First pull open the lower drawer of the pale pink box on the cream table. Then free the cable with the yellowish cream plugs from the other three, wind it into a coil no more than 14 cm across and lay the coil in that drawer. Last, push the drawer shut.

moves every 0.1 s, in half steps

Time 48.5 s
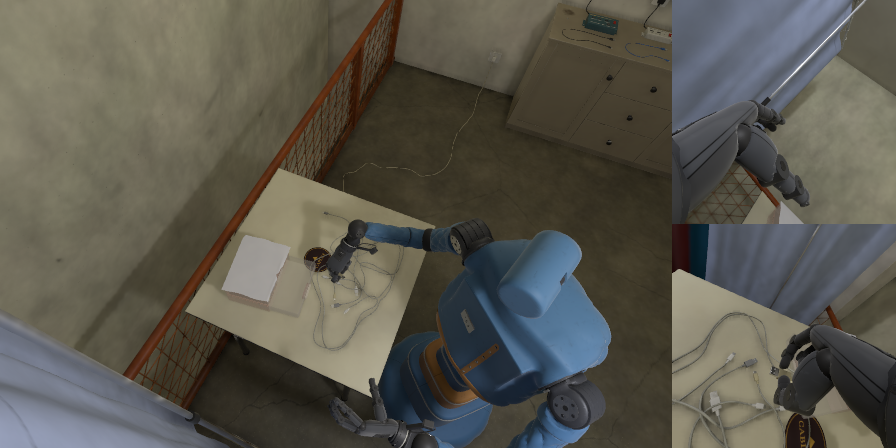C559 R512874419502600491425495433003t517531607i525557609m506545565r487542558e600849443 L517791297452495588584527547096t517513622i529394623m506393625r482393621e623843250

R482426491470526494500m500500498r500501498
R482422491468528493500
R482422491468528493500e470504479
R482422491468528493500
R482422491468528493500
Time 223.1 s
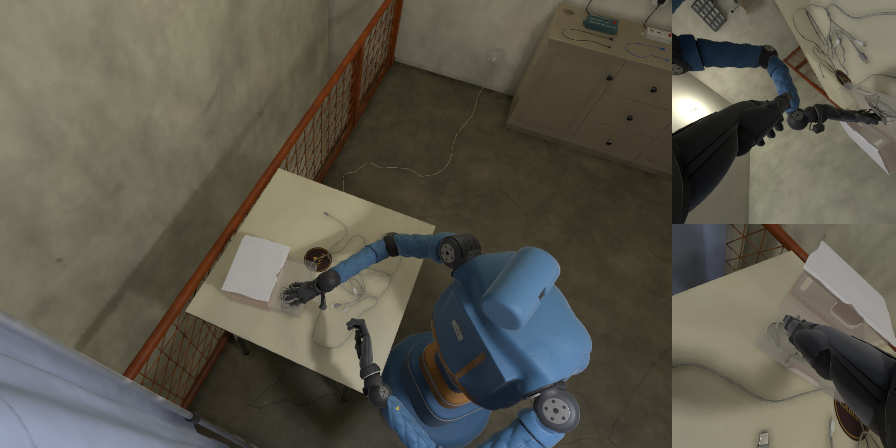C559 R486897399515598490406517530028t558603574i533643597m506653601r478645595e565854442 L512839350415500552448500415000t567405579i527420604m506415611r484421605e592837249

R514522494503502521500m500499501
R516516494503500512500
R518510495503500508500r500499501
R521506494502500505500
R521502494r500500501
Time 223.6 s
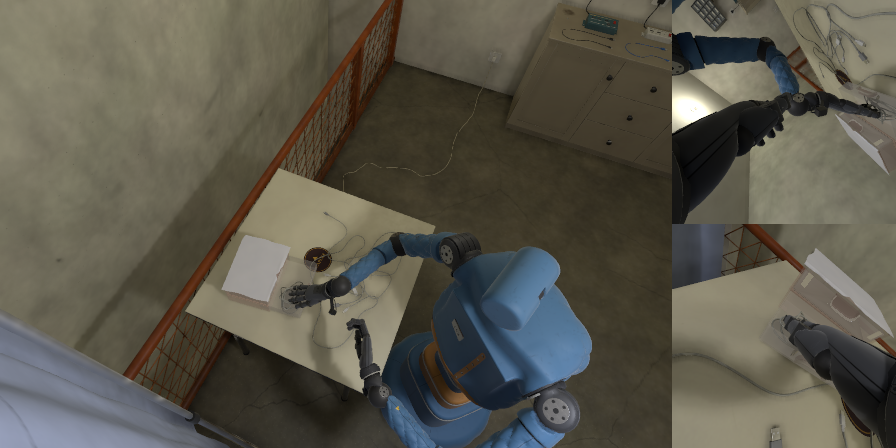C559 R490901398504600492405507531028t558603574i533643597m506652602r478644597e573858444 L512839350415500552448500415000t567405579i527420604m506415611r484421605e592837249

R519494494r500500501
R516488494r500500501
R515486496r500500499
R516488494m500500499
R516488494r500500499
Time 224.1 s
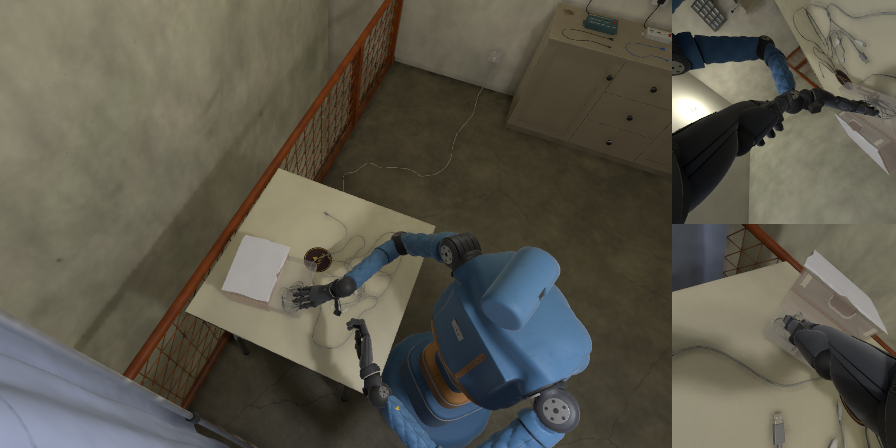C559 R494899397504600492405507531027t558603574i533643597m506652602r478642600e574858445 L512839350415500552448500415000t567405579i527420604m506415611r484421605e592837249

R518488495m500501499
R518486495499500497500r500504495
R513488495r500504495
hold
R503496499r500503495
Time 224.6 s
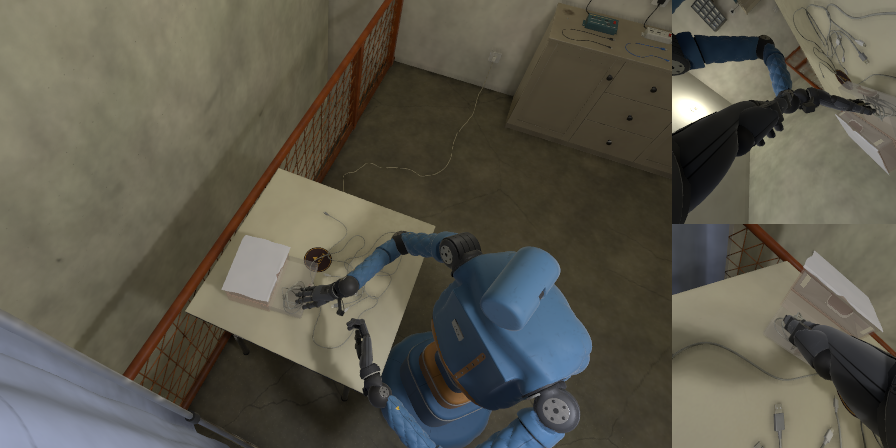C559 R496897396506600492405508531028t558603574i533643597m506654601r478643599e575858445 L512839350415500552448500415000t567405579i527420604m506415611r484421605e592837249

Rm500499501r500503495
Rr500503494
Rm500499501r500503494
Rr500503494
R500498500r500503493
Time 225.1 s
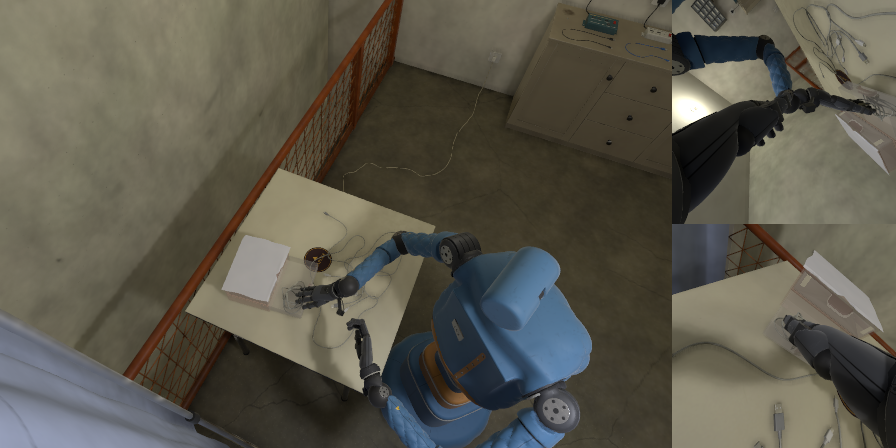C559 R496897396506599492405508531028t558603574i533643597m506653601r478644598e575858445 L512839350415500552448500415000t567405579i527420604m506415611r484421605e592837249

Rr500504492
Rr500505491
Rm500498502r500502495
Rm500498503r500502496
hold
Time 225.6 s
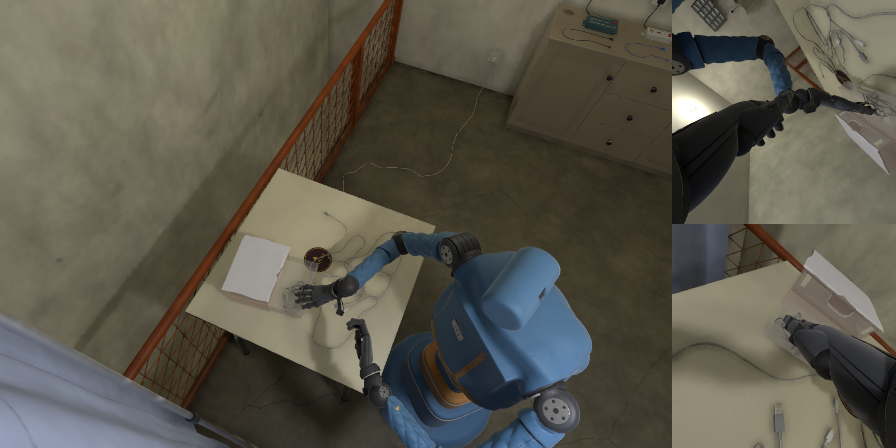C559 R496897396506599492405508531029t558603574i533643597m506654600r478645592e575858445 L512839350415500552448500415000t567405579i527420604m506415611r484421605e592837249

Rr500502498
Rm500497504r500501499
Rm500498503r500501500
Rm500497503r500501500
Rm500496504r500501501
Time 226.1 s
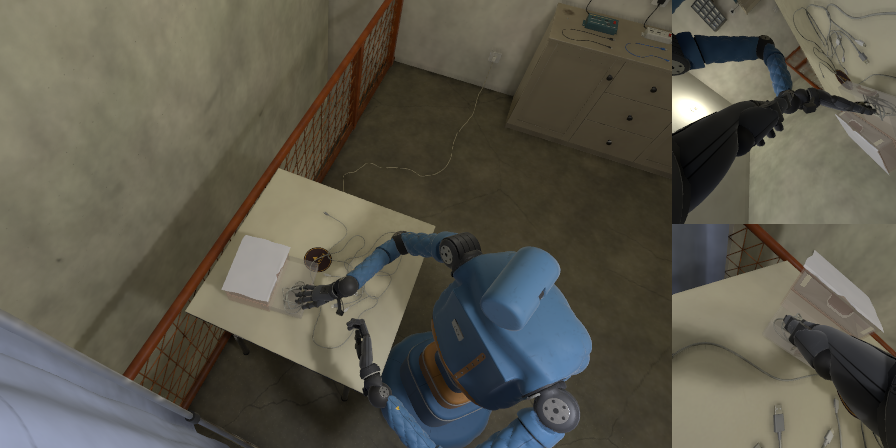C559 R496897396506599492405508531028t558603574i533643597m506652603r478646593e575858445 L512839350415500552448500415000t567405579i527420604m506415611r484421605e592837249

Rr500500501
Rm500499500
Rm500501499
Rr500500501
Rm500501499r500499501
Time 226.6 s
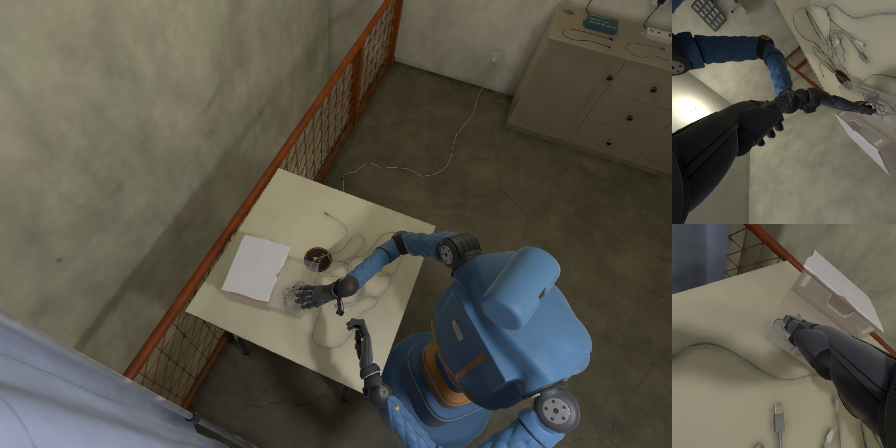C559 R496897396506599492405508531027t558603574i533643597m506652603r478646594e575858445 L512839350415500552448500415000t567405579i527420604m506415611r484421605e592837249

Rm500501499
Rr500499502
Rr501497504
Rr500499502
Rr500499501
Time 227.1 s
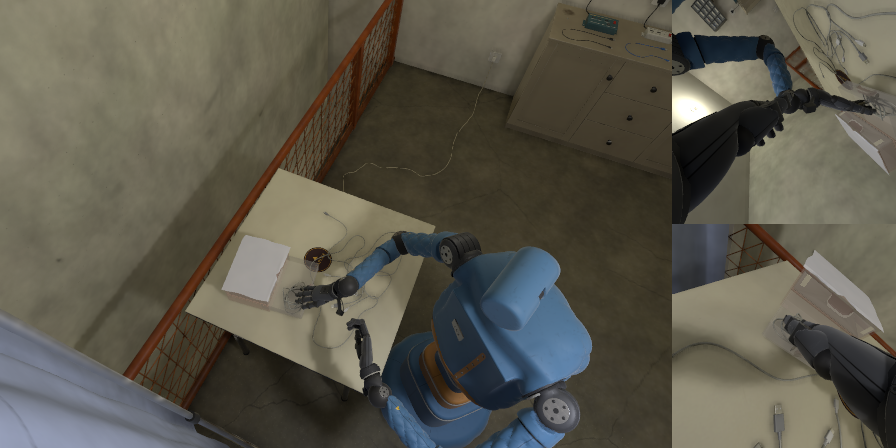C559 R496897396506599492405508531028t558603574i533643597m506653601r478643598e575858445 L512839350415500552448500415000t567405579i527420604m506415611r484421605e592837249

Rr500501500
hold
R497486501500500496500
R491472505499498488500r500500499
R488462505498498481500r500501498
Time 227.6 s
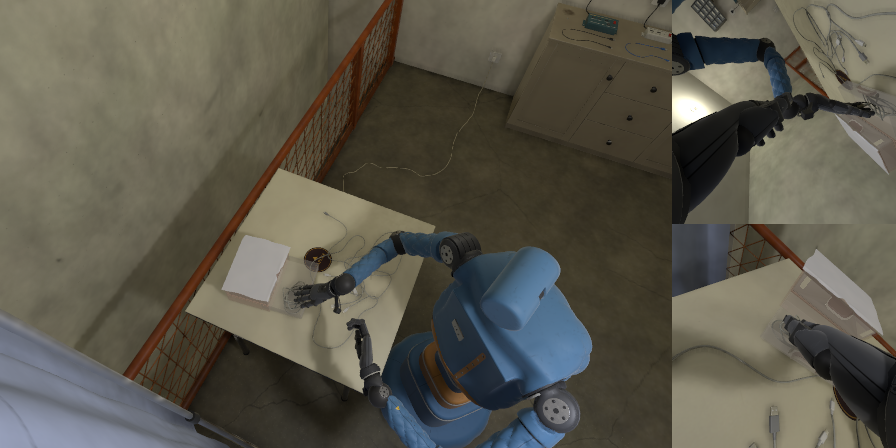C559 R495894397512599491406514530028t558603574i533643597m506653601r478643598e573857445 L512839350415500552448500415000t567405579i527420604m506415611r484421605e592837249

R488460505499498479500r500501499
R487460505497498479500r500501499
R485462504494498475500
R486462502493498474500
R487462500493498474500r500501498
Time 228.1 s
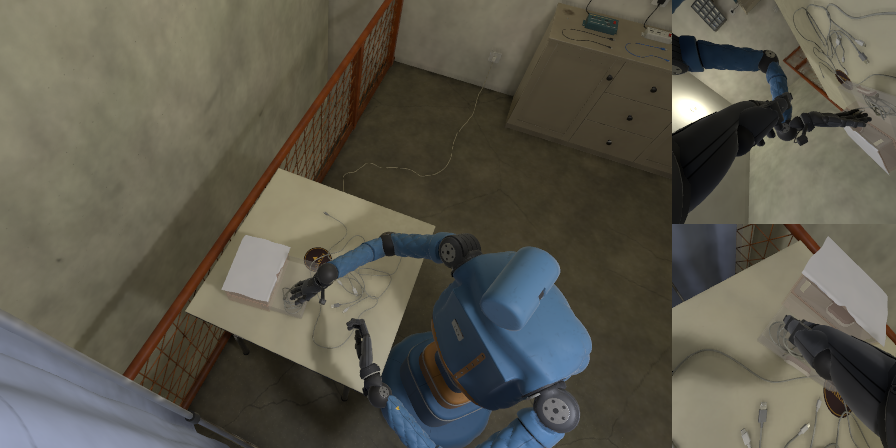C559 R492885398532594488410534527028t558603574i533643597m506653601r478644598e561852441 L512839350415500552448500415000t567405579i527420604m506415611r484421605e592837249

R487462500493498472500
R487462500493498472500
R487462498493498472500r500501499e451460476
R487462500493500474500r501500500e451452483
R486462502493500474500e452448485
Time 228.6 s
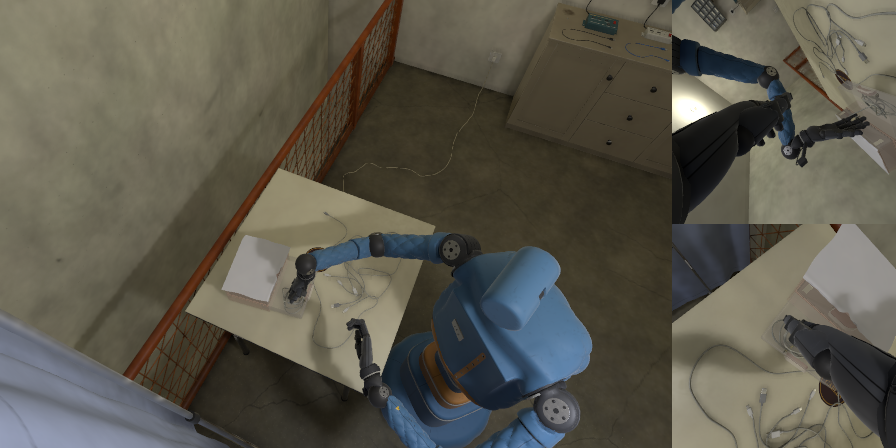C559 R488874398558579482424561523028t558603574i533643597m506653601r478644597e548842435 L512839350415500552448500415000t567405579i527420604m506415611r484421605e592837249

R487464500493498472500e454448480
R487464500494498475500m500499501e456448476
R487466498494498477500r500501500e461448474
R494476499496500485500e474464481
Rr500501500
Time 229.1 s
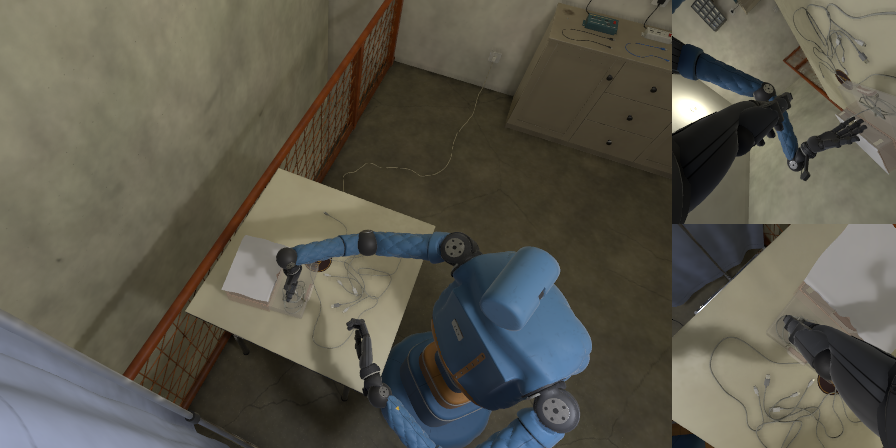C559 R485867398573565479437576518028t558603574i533643597m506653602r478645597e538829430 L512839350415500552448500415000t567405579i527420604m506415611r484421605e592837249

R504496500500500500500r500501499
hold
Rr500500499
Rr500500499
Rr500501498
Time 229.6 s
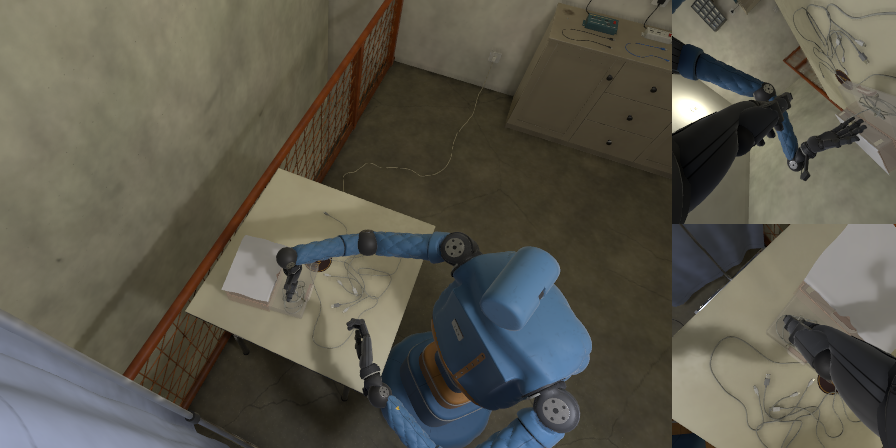C559 R485867398573565479437576518028t558603574i533643597m506653602r478644597e538829430 L512839350415500552448500415000t567405579i527420604m506415611r484421605e592837249

Rm500500499r500501498
hold
Rr501500500
hold
Rm500501500
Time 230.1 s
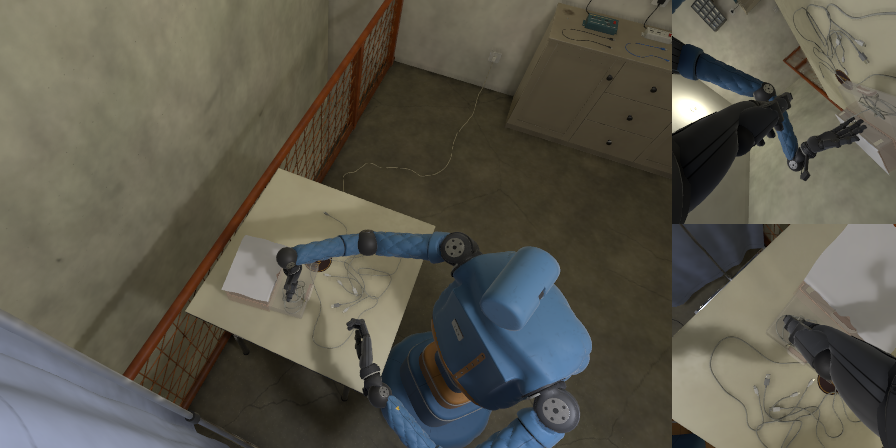C559 R485867398573565479437576518028t558603574i533643597m506653600r478644596e538829430 L512839350415500552448500415000t567405579i527420604m506415611r484421605e592837249

Rr500500501
Rm500500501
Rm500498502
Rr500501499
Rm500498501r501500500
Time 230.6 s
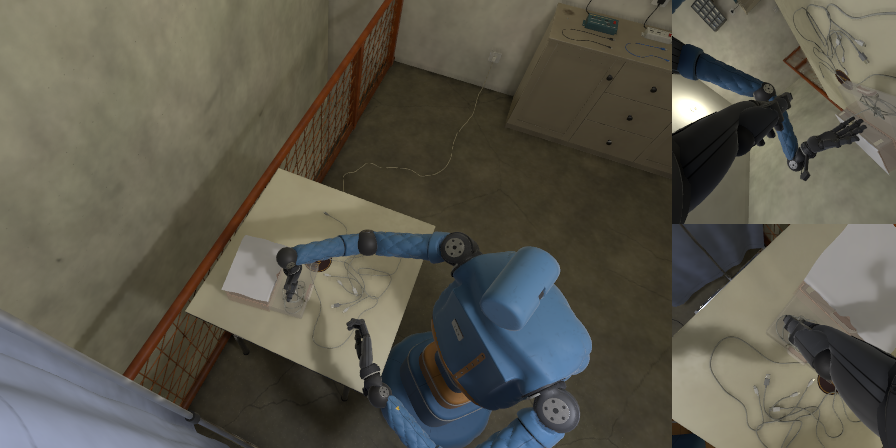C559 R485867398573565479437576518028t558603574i533643597m506652602r478645597e538830430 L512839350415500552448500415000t567405579i527420604m506415611r484421605e592837249

Rm500499501
Rm500499502
Rm500498502r500500499
Rm500500501r500501498 Lt504505503i500498504m500501500
Rm500501499 Lt512528519i500492514m500509497r501507498
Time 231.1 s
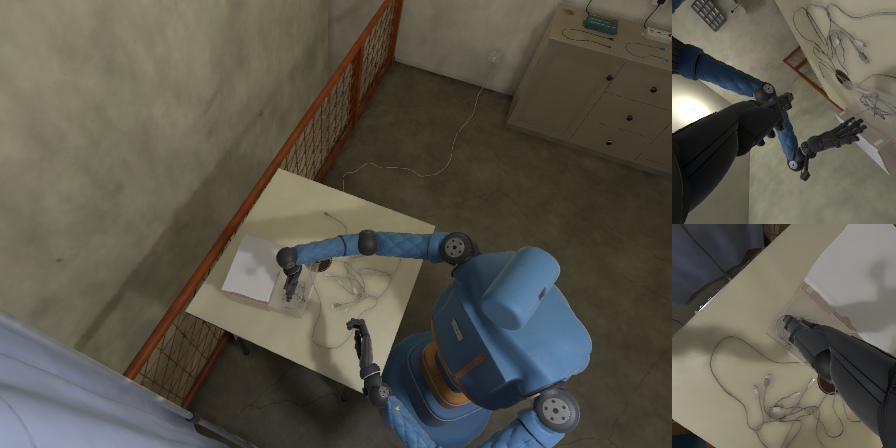C559 R485867398573565479437576518028t558603574i533643597m506653602r478644597e538830430 L512839350415500552448500415000t569408581i527418607m506416611r484421605e592837249

Lt502559536i501483519m500529486r502520491
Rr500501499 Lt469583540i501480513m500535473r502532476
Lt442579524i501489505m500526473r502529467
Lt454547508i501495500r501517474
Rm500502497 Lt476525497m500503493r500506486
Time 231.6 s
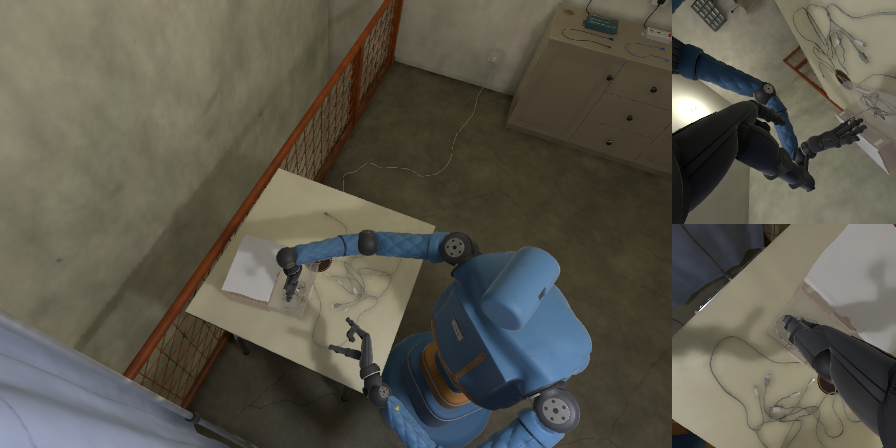C559 R485867398573565479437576518027t558603574i533643597m506651605r478644597e538830430 L512839350415500552448500415061t528503625i529396624m506454581r487458572e592837249

Rm500502496 Lt489510497m500502494
Rm500503496 Li500499500r500501498
Rm500503495
R507494495m500503495 L505504507500498500500t498489501i499510501r500500499
R516492486m500503495e501496507 L512516521498494499500i499512501
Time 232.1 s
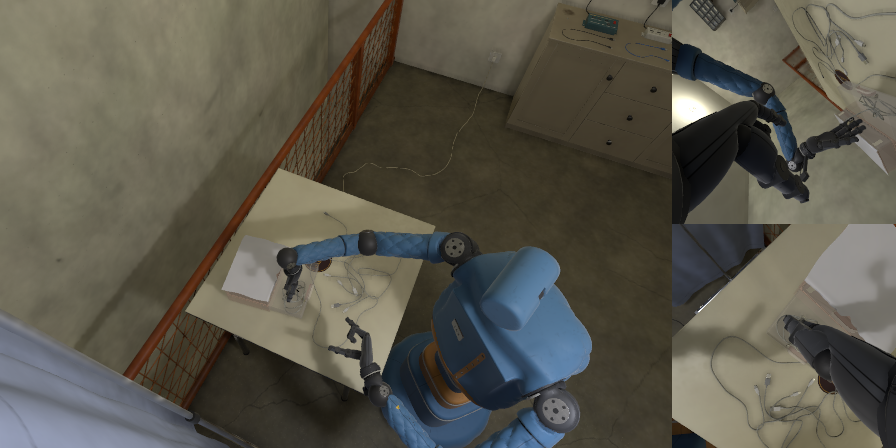C559 R485866397573565479437576518027t558603574i533643597m506651604r478644597e538830430 L512840351414500552448500414066t517510623i529398625m506456575r487460567e592837249

R523490480m500503494r500501499e502492514 L517528533499492497500t500489501i499511501
R526488479m500503493e503492517 L518532540499490497500t500490500i499510500
R526488479m500504492e502492514 L521536544497488496500t500496500i500503500
R526488479m500503492e500490513 L520536541497488496500t500485500i499513500m500501498r500500498
R525486477m500500499e501490512 L520534541499490497500t500496500i500502500m500501500r500501500
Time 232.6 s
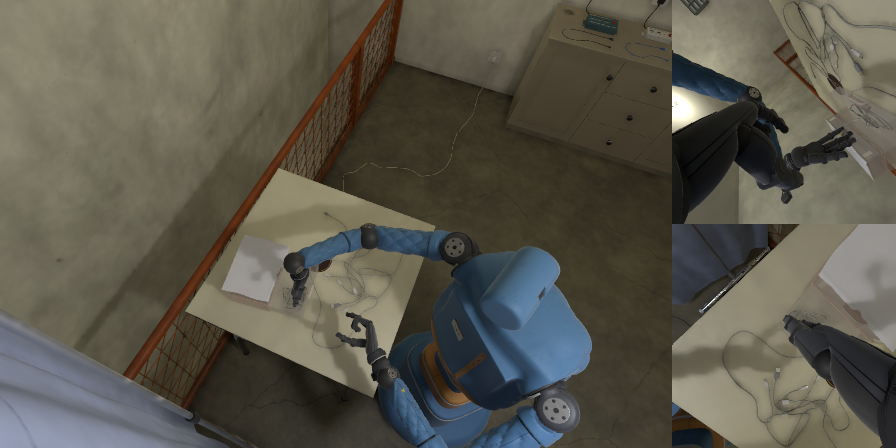C559 R492864391573565479437576518029t558603574i533643597m506656595r478645596e540828435 L516851363409504542458500409037t517490624i527417625m506456574r487460566e589837254

R526486479m500501500e499488511 L520536541499490497500t500497500i500504500m500500501r500500501
R524486478m500501501e500488509 L519536543497488496500t500490499i499510499m500500499r500500499
R524488478m500499503e498486508 L519536543498488495500t500501500i500501500m500500501r500499500
R527490477m500497504r501499501e498486508 L515536543498490495500t500497500i500503500
R527488477m500496505e498484508 L507536541499490497500t500498500i500505500m500500501r500500501
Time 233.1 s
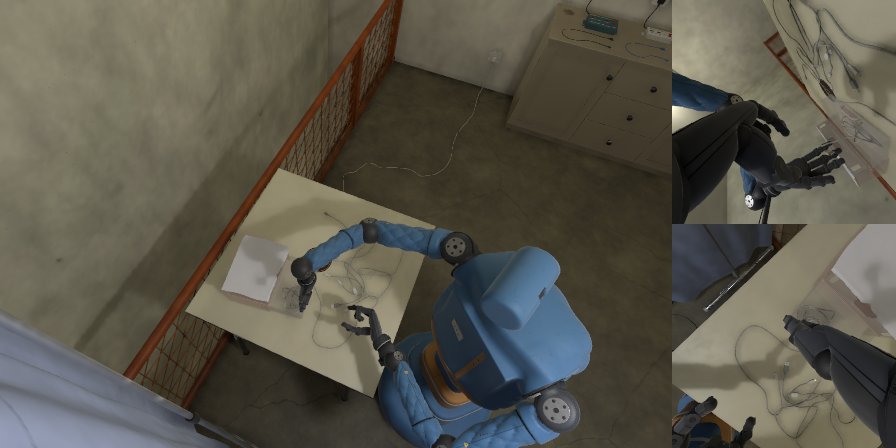C559 R498862386573565479437576518029t558603574i533643597m506654599r478644597e540824439 L520862374406508533467500406031t517487624i526421625m506457575r487459566e586839265

R524486478e496482507 L490532535499492497500t500497500i500505500
R524488478m500499502e495482506 L469528527t500496500i500505500
R524490478m500499502e496484505 L459520520t500496500
R523490480e496486503 L462516515t500496500
R519488485e496486503 L474508507t500494499i499507498m500500499r500500499
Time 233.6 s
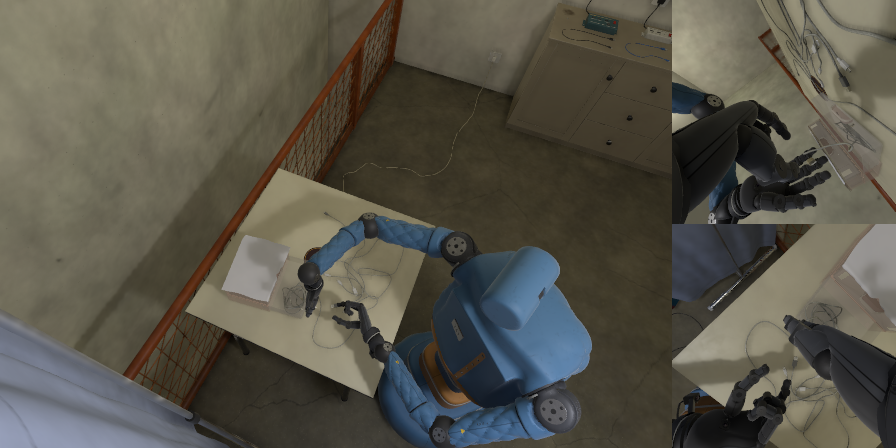C559 R504860381573565479437576518028t558603574i533643597m506653601r478644597e540820442 L511868381405509530470500405022t517481624i526428625m506456575r487460567e588846278

Re497492501 L491504500t500499500i500500499m500499500r500501500
R504496497 Li500498500m500499500r500500501
L503496499m500500501r500500501
Rr500501499
hold
hold
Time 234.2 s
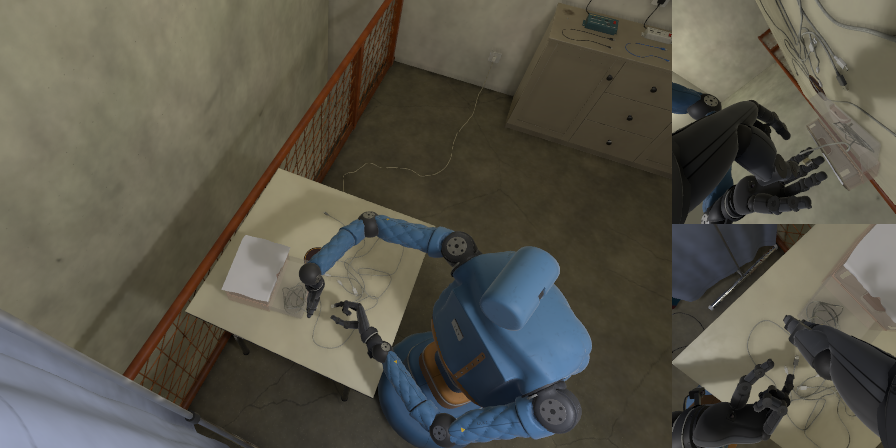C559 R505859380573565479437576518028t558603574i533643597m506653601r478644597e539819442 L510869381405509530470500405021t517480624i526428625m506456576r487460567e589848280

Lm500500499e510512507
hold
Le512514508
Rr500501499
hold
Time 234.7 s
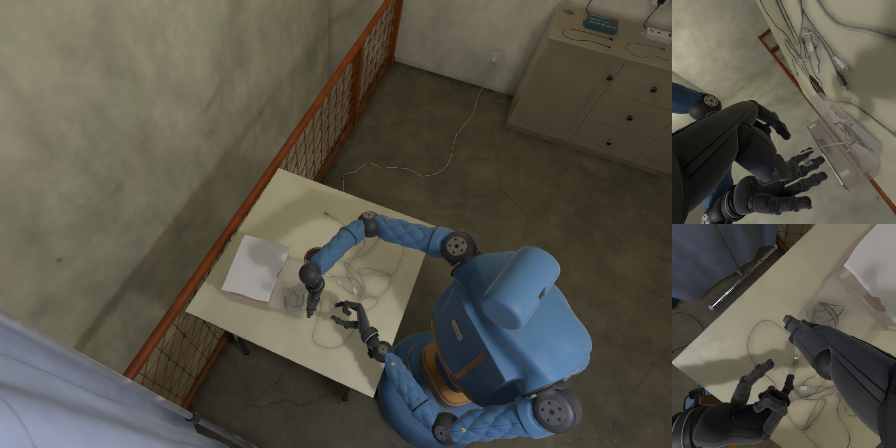C559 R505859380573565479437576518028t558603574i533643597m506653601r478644597e539819442 L510869381405509530470500405021t517480624i526428625m506456575r487460567e591851281

Le506506505
hold
hold
hold
Le505508507
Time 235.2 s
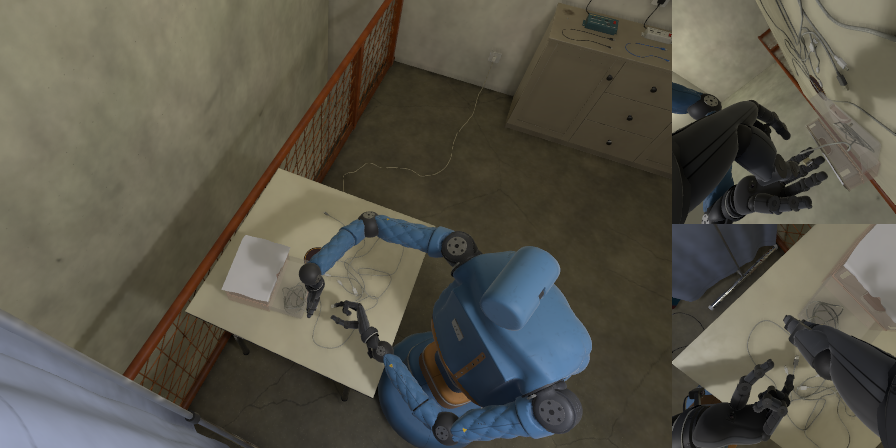C559 R505859380573565479437576518028t558603574i533643597m506653601r478644597e539819442 L510869381405509530470500405021t517480624i526428625m506456575r487460567e592851281

hold
hold
hold
Le505506507
L496498500t500495500i500503500
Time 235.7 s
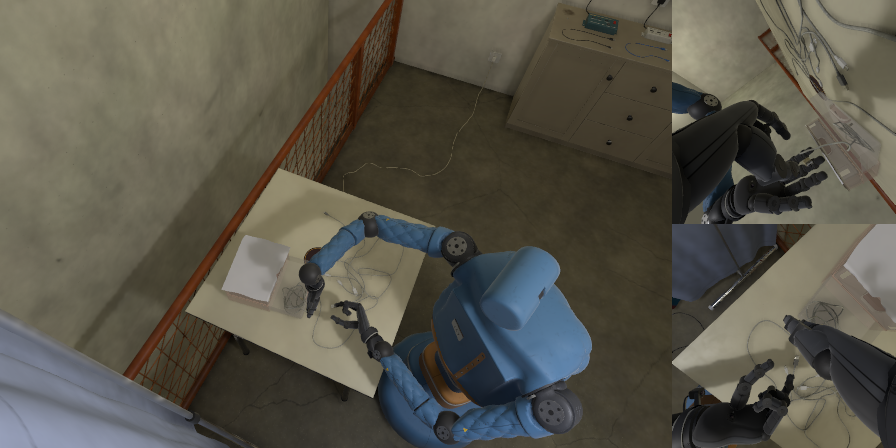C559 R505859380573565479437576518028t558603574i533643597m506653601r478644597e539819442 L510869381405509530470500405021t517480624i526428625m506456575r487460567e593853282

L480498504499498502500i500504500
L465498507t500495500i500504500
L459500511500498500500t500497500i500504500
L462500510t500494499i499506499r500500499
L471500508500498500500t499500500i500500501
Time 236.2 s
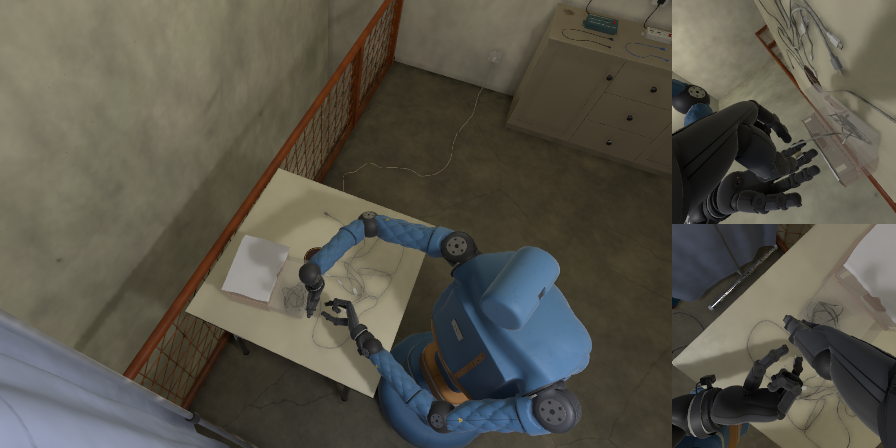C559 R504859380573565479437576518028t558603574i533643597m506653601r478644597e539819442 L500870383405509529471500404010t517472623i525435624m506456575r487460567e588848289

L478498505t500495499i500504499
Rr501500500 L482498505t500502500i500499500
L482498505
L482498505i500498501
L488496505t500497501i500503501
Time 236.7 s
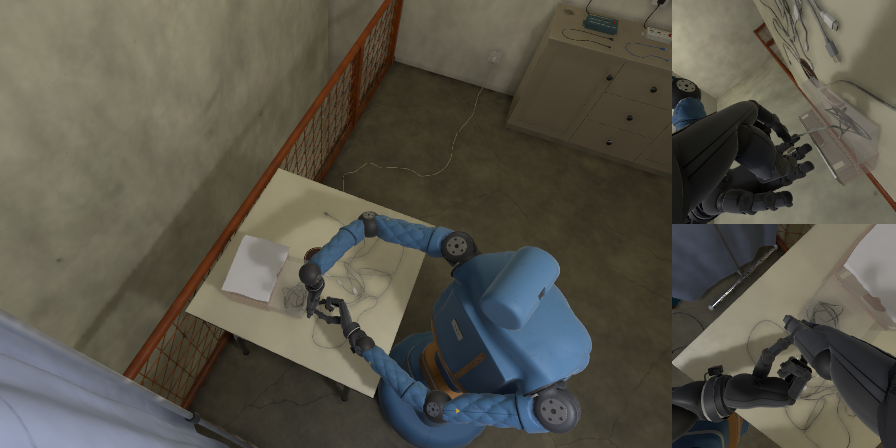C559 R505859380573565479437576518028t558603574i533643597m506653601r478644597e539819442 L494870385404509528472500404012t517473623i525434625m506456575r487460566e585842295

L497496505t501494499i500505499
L505496509t500499500i500502500
L507496508t500496500i500505500
L509494509t500494499i499506499m500500499
Rm500500499 L509494509t502482494i499517493m500500497r500500497
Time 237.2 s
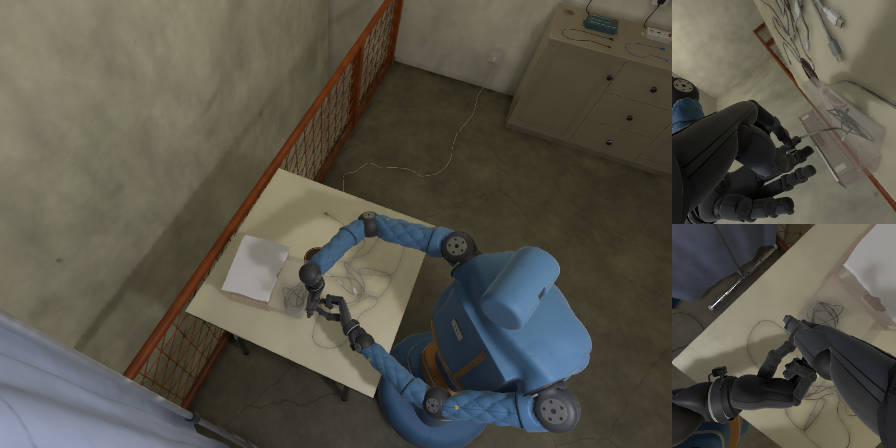C559 R505859380573565479438576518028t558603574i533643597m506652602r478644597e539819442 L494870388404509528472500404001t517467623i524443624m506456574r487460566e585841298

L507494508t503473488i498524486
Rm500501499 Lt503475489i498521488m500500497r500500497
Rr501500500 Lt503483494i499514494m500500497r500500497
Rm500499502 Lt503496499i500502500m500500497r500500497
Rm500499501 Lt503510504i501488505m500500503r500500502
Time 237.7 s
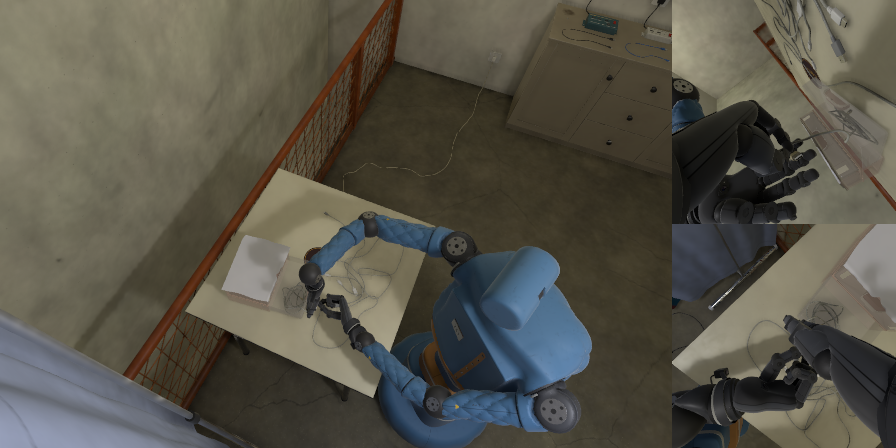C559 R505859380573565479437576518028t558603574i533643597m506653601r478644597e539819442 L494870388404509528472500404000t514458620i524451621m506456569r487460561e585841299

Rm500499501 Lt503504504i501494504m500500506r500500506
Lm500500505r500500505
Lt501499501i500502501
Rm500499502r501501499 Lt500497500i499504500
Rr501501499 Li500505500
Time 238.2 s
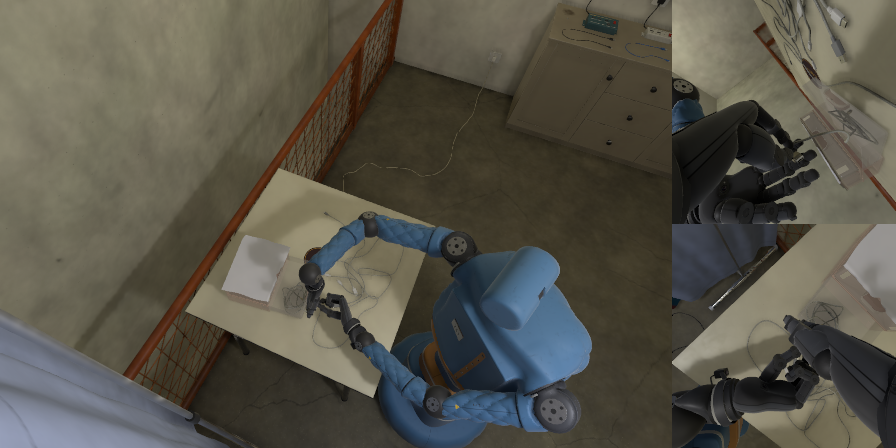C559 R504859380573565479437576518029t558603574i533643597m506654600r478644597e539819442 L494870388404509528472500404000t517458623i524446625m506456575r487460566e585841299

Rr501501499 Lt501490497i499511496m500500499r500500499
Rm500497503r501501499 Lt503478490i498524487m500500497r500500497
Rr501501499 Lt504474488i498527485
Rr501501499 Lt503483493i498517491m500500497r500500497
Rr501501499 Lt503492497i499508496m500500497r500500497
